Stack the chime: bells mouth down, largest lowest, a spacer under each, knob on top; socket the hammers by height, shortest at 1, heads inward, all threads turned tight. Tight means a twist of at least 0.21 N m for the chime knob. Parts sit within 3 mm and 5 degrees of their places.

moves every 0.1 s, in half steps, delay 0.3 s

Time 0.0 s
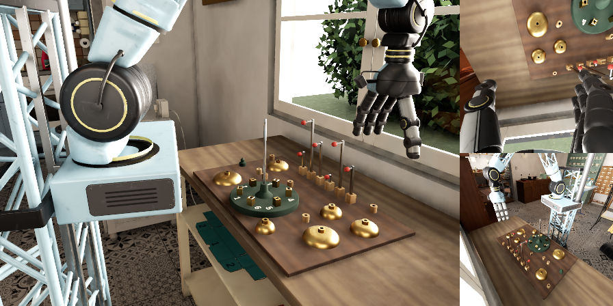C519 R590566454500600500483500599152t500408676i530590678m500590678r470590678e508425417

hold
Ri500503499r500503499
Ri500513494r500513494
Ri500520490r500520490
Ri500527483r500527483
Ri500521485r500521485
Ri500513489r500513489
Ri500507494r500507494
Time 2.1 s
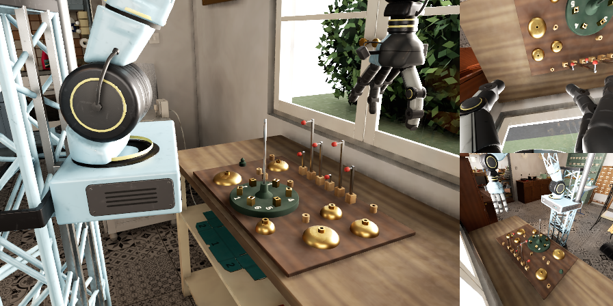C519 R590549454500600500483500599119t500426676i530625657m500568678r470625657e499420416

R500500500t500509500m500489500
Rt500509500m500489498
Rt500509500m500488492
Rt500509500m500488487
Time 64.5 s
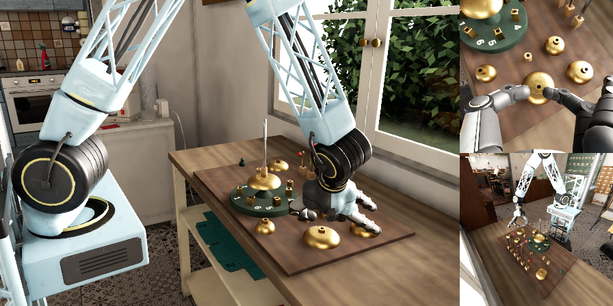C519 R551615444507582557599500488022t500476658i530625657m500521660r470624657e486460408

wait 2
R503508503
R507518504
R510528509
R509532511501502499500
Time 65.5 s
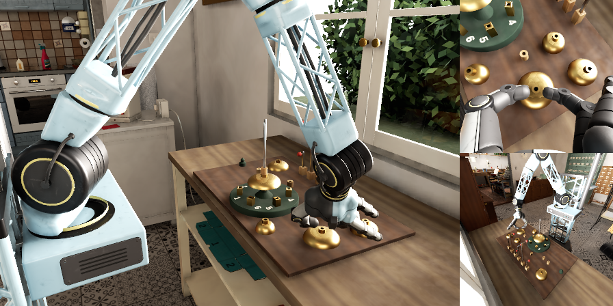C519 R553622446508582557599500487022t500476658i530625657m500521660r470624657e492464408

hold
hold
hold
R499500501t500504500m500497501
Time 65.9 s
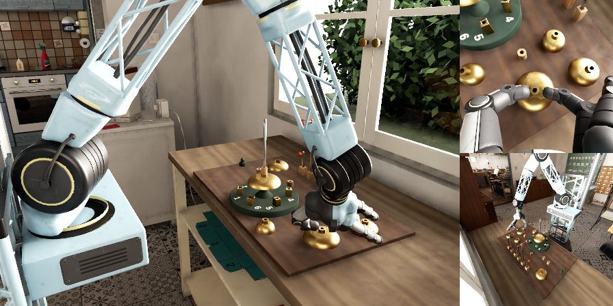C519 R553623446508582557599499487022t500476658i530625657m500521660r470624657e493465408

Rt500506500m500495501
R500500503m500495500
R501500501t500504500m500494500
Rt500499500m500494500
Rm500495500
Rt500500499m500499499
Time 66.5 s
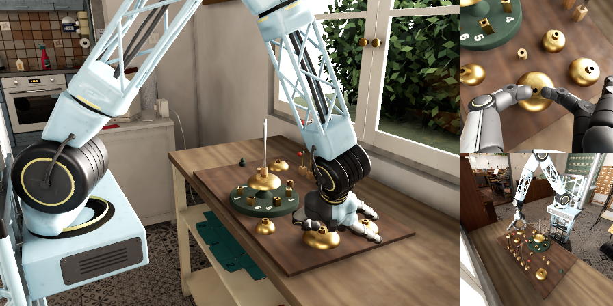C519 R553623446508582557599499487013t500481658i530625657m500517660r470624657e493465408

Rt500503498i500498502m500495497r500499501
Rt500507496i500493506m500491494r500495504
Rt500509495i500493506m500487492r500491507
Ri500492506r500492506
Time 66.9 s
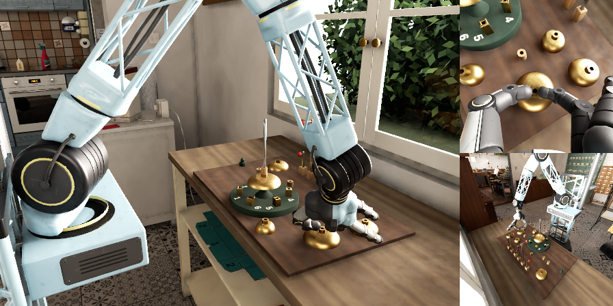C519 R553623446508582557599499487009t500480658i530625657m500513660r470624657e493465408

Ri500492506m500486492r500492506
Ri500492506r500492505
Ri500492505r500492505
Ri500492505r500492505
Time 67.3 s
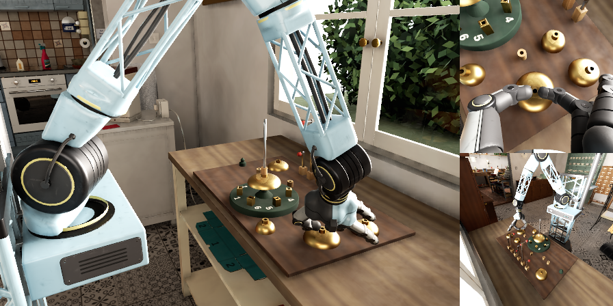C519 R553623446508582557599499487009t500481658i530616664m500513660r470616664e493465408

Ri500492505r500492505
Ri500492505r500492505
R500496500i500493504r500492504
R500494500
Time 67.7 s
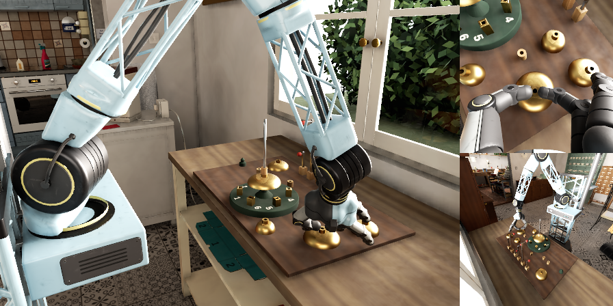C519 R553623446508582557599499487009t500481658i530606670m500513660r470606671e493465408

R500492500
R499492499t500509495i500498500r500497501
R499490499
R500488500i500498501
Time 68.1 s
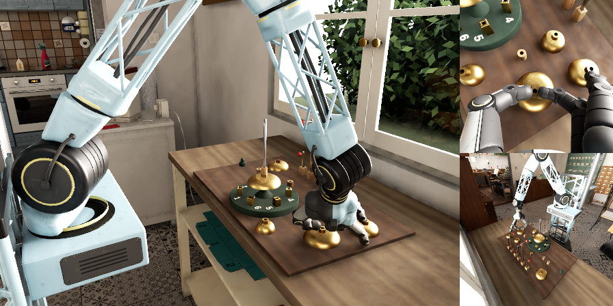C519 R553622446508582557599499487009t500481658i530599675m500513660r470597675e492464408

R500488500i500498501
R500492500
hold
hold
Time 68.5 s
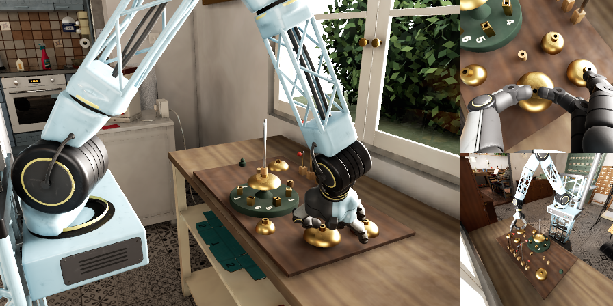C519 R554621446508582557599499487009t500481658i530597675m500513660r470595676e491463409

hold
R498492496
R498486493
R495470490
R490456493500498500500
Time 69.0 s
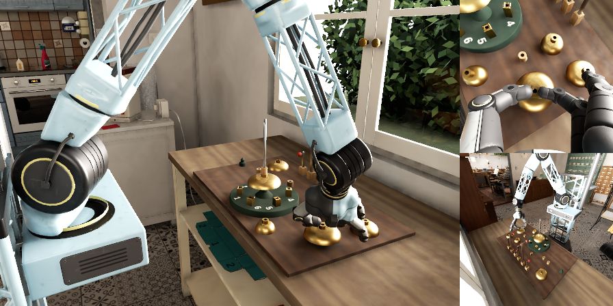C519 R553620446508582557599499487009t500481658i530595676m500513660r470595676e490463409

R485436508500496500500
R478422526499494501500
R472414545499490501500
R468410555499488501500
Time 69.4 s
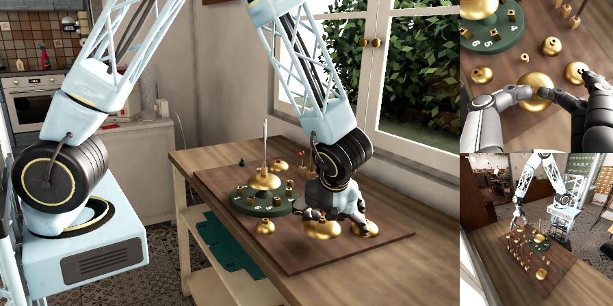C519 R552613445508582557599499488009t500481658i530595676m500513660r470595676e486460408

R468410561500488500500
R469410564500486500500
R464410565499484501500
R466410566499484501500
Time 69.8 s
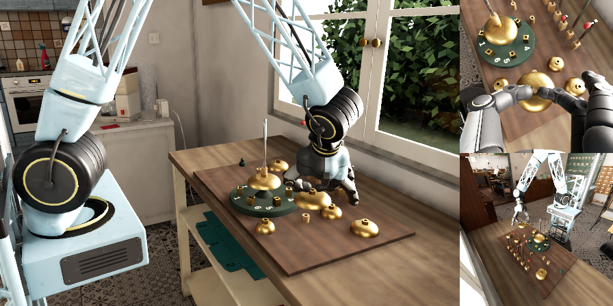C519 R546594455503582556600500495009t500481658i530595676m500513660r470595676e468450413

R466410566500486500500
R466412566501486501500
R466412566501486501500
R469416566501486501500
